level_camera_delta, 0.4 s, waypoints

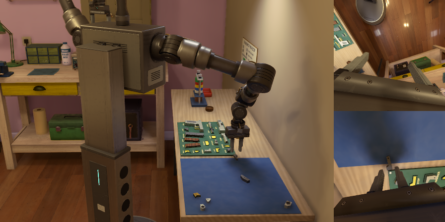R 345 824 1596, 0 100 0, -99 0 -16, 31. L -387 285 2121, 0 100 0, -84 0 55, 110. Base. Camera 863, 0 36 93, 100 0 0

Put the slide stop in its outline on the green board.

R501529501500499500500 L500500500 B500500500
